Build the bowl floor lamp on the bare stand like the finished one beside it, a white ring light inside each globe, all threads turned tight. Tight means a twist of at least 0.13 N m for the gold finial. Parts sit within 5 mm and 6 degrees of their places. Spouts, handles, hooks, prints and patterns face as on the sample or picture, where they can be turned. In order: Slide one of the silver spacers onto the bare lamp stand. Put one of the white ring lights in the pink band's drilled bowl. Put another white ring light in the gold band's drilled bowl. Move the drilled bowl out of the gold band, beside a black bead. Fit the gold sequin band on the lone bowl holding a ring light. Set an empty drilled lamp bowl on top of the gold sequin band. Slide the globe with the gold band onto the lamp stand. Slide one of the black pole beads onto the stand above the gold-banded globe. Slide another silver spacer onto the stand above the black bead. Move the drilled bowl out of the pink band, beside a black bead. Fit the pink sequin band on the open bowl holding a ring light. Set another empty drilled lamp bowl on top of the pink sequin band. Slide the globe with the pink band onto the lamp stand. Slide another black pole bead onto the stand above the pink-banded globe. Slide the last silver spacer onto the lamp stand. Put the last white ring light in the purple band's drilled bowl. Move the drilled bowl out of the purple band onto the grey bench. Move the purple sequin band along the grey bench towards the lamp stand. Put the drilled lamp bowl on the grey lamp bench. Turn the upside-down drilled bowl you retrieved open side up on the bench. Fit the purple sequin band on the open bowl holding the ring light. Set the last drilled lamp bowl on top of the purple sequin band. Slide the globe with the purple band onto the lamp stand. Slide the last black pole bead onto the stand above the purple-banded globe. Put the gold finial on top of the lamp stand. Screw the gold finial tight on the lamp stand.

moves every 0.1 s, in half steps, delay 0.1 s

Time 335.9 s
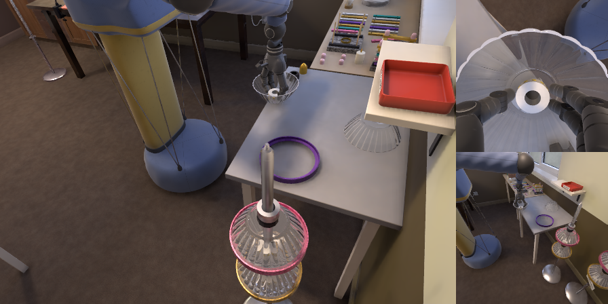C546 R529683512501600499457502590058t500459677i515539678m485540678e472550434

hold
R500484503
R500470503
R500456503
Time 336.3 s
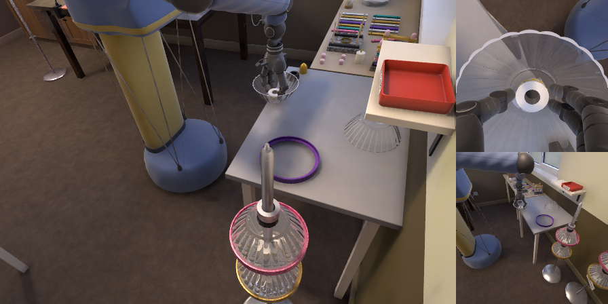C546 R529681512501600498457502590058t500459677i515539678m485540678e471550434

R498444504
R500428503
R499420501t500505500i500496500m500495500
R499432499t500512500i500488500m500488500e493452495
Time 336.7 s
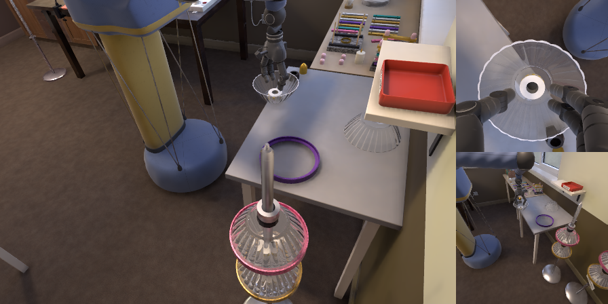C546 R529668512501600499457502590058t500459677i515539678m485539678e470543433

R499448493t500512500i500488500m500487500e495438497
R501458480501504501500t500502500i500498500m500498500e490434498
R501462462500508500500t500505499i500496499m500496499e477450486
R500476439500510500500t500502500i500499500e461476471
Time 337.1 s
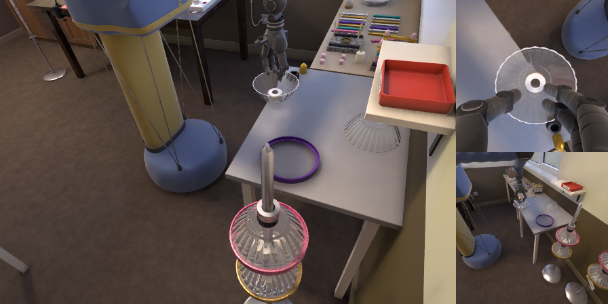C546 R529658508501600499459502591039t500469677i515530678m485530678e469530432

R501488422501512501500t500506499i500495499m500495499
R500504404501518501500t500506498i500495499m500494499
R502510394500520500500t500501500i500499500m500500501
R501514392500522500500t500503500i500498500m500499500
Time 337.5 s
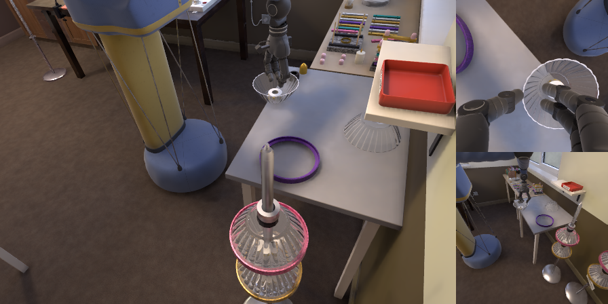C546 R529657490500600500469501595028t500475675i515525677m485525677e459527424

R503512391500522500500t500499501i500501501e447510464
R503512388500524500500t500498501i500500501m500500501e451510469
R504512393499522499500m500500501e454510472
R501516395499520499500
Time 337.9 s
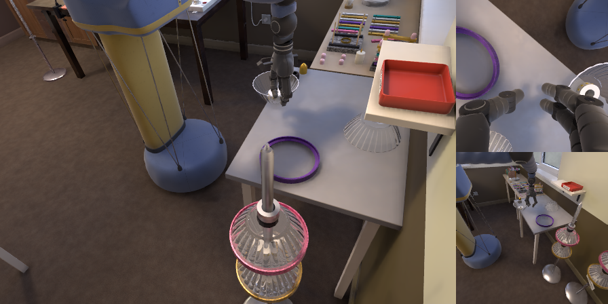C546 R530660466500600500485500599029t500474676i515526678m485525678e447529416

R500516404499518499500
R502524424499514499500
R502532442497510500500
R502532466499506501500
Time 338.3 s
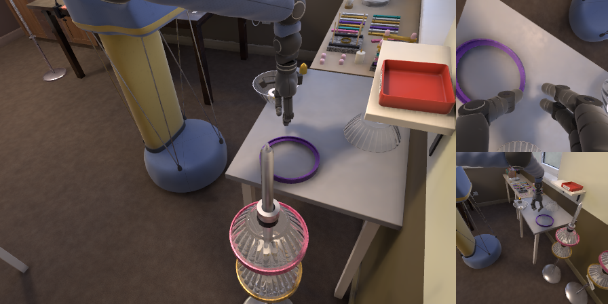C546 R530665447500600500497500600030t500473677i515526678m485525679e439532412

R501524483
R500512494499502499500
hold
hold
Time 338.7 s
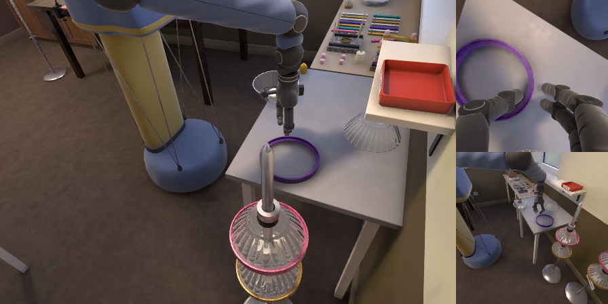C546 R531670443500600500499500600030t500473677i515526678m485525679e439536411

hold
hold
R499508501
R499520501e508510503
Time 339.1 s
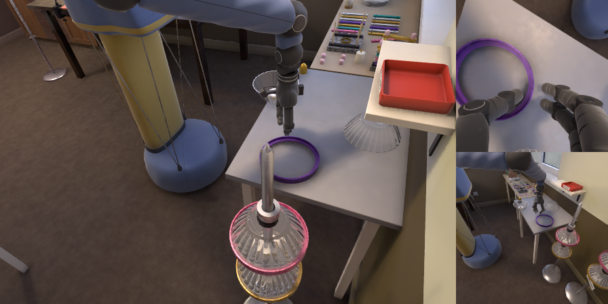C546 R531670443500600500499500600030t500473677i515526678m485525679e439536411

R497536503
R497544503
R496544501
R500530500
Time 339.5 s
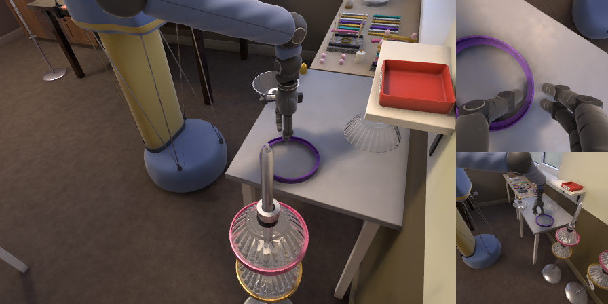C546 R530679443500600500499500600030t500473677i515526678m485525679e440540412

R500524503
R500518503
R499508501
hold
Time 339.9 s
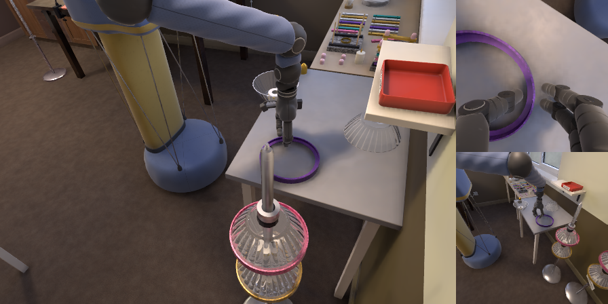C546 R531684443500600500499500600030t500473677i515526678m485525679e441544412

hold
Rt500505500i500495500m500494500
Ri500494500
Rt500506500m500494500
Rt500506500i500494500m500493500
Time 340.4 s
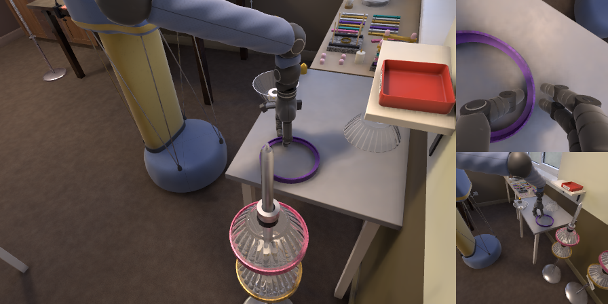C546 R530684443500600500499500600024t500476677i515523678m485522679e441544412

Rt500505500i500494500m500493500
Rt500505500i500494500m500493500
Rt500505500i500494500m500493500
Rt500501500i500494500m500498499
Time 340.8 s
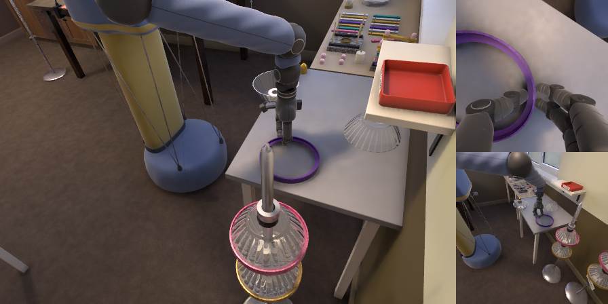C546 R530684443500600500499500600011t500482677i515516678m485515679e441544412

Rt500502499i500498499m500496498
Rt500512494i500492496m500489495
Rt500523489i500485492m500482492
Rt500530485i500479490m500476489
Rt500528486i500479490
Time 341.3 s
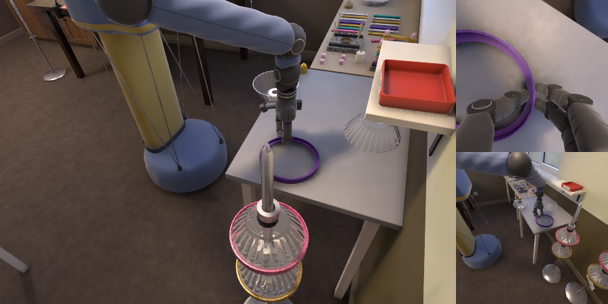C546 R530684443500600500499500600006t500484676i515513678m485513678e441544412

Rt500526487i500478490
Ri500478489m500475488
Rt500524487
hold
R500496503
R500494503497500500500
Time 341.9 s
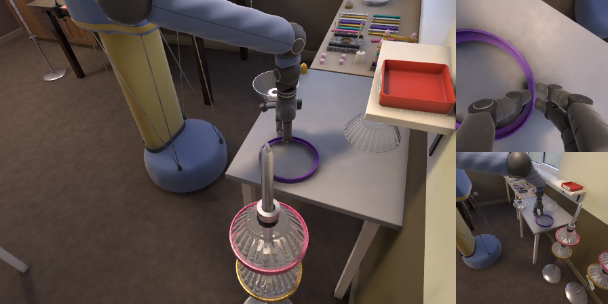C546 R530684443500600499499501600004t500487675i515513678m485513679e441544412

R500488506492500499500
R500478506484500500500
R501470507480500499500
R501466507482500500500
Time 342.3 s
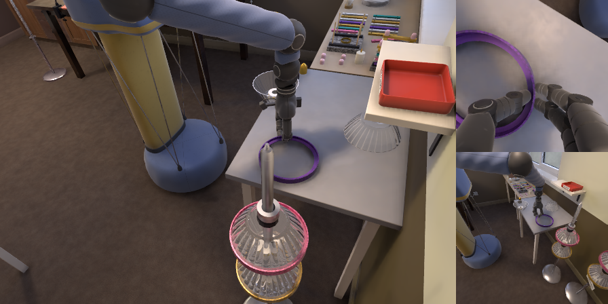C546 R530682443500600493499507600003t500487675i515513678m485512679e443542413

R498466507486500502500t500523488i500481491m500479490
R498462504i500480490m500479489
R498458507497500500500t500521489
R497454518
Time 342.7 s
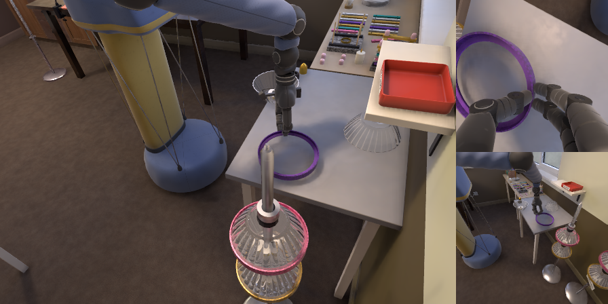C546 R530675443500599483499517599000t500490674i515511677m485510678e446537415

R498450534e508472506
R499452557
R499458578
R498466595
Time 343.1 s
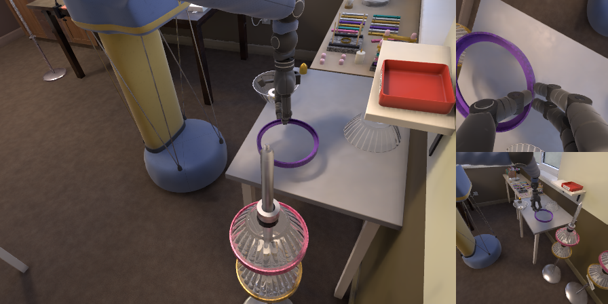C546 R530666450501599483499517599000t500490674i515511677m485510678e447531416

R498470603e546482531
R499476608e564462548
R497478609e563460551
R497480609e558478548
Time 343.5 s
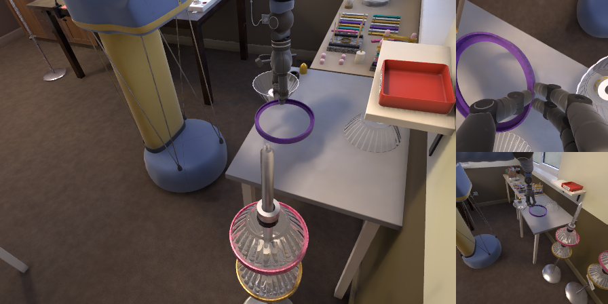C546 R530660471501598483499517598000t500490674i515511677m485510678e457526423

R497484609e556488549
R497484609e564470561
R497484609e565466568
R499484610e561480566
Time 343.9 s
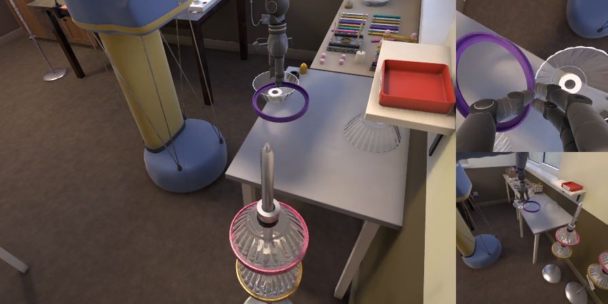C546 R529657493501598482499518598000t500490674i515511677m485510678e470520435

R496490610
R497488609e557500567
R497492609e560474583
R499494602e556472584
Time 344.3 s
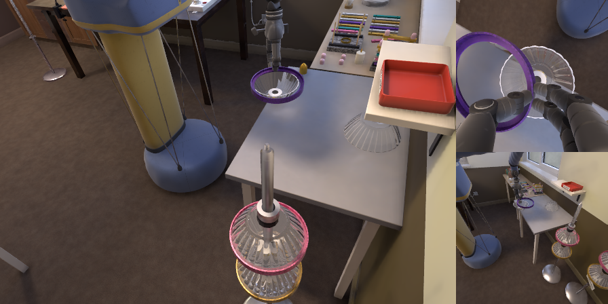C546 R529654516500598482499518598000t500490674i515511677m485510678e483516450

R499494589e544490568
R499498565
R499498538
R499498517
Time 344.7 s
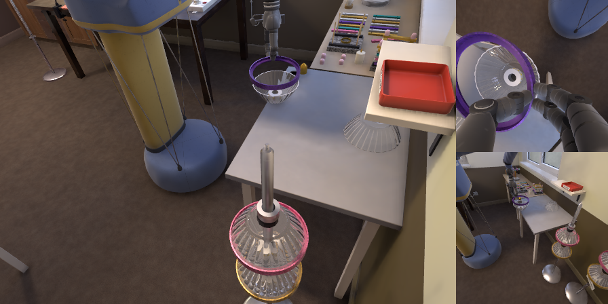C546 R529653535500598482499518598000t500490674i515511677m485510678e493512465

hold
hold
R500498500503500500500
R502498493508500501500
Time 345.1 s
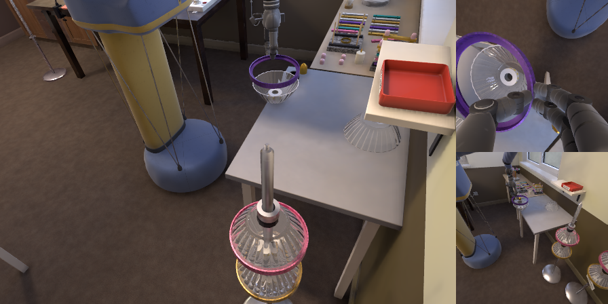C546 R529654537500599483499517599000t500490674i515511677m485510678e494513466

R502498485514500501500
R503500479518500500500
R502506485514500498500
R503514492507500499500
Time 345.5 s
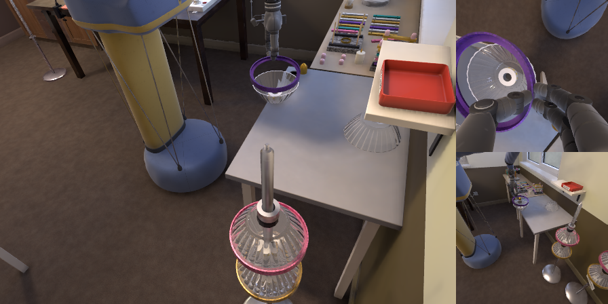C546 R529654534500600492499508600000t500490674i515511677m485510678e488515456

R502516506
R501516513
R499512517497500500500
R497510518494500500500
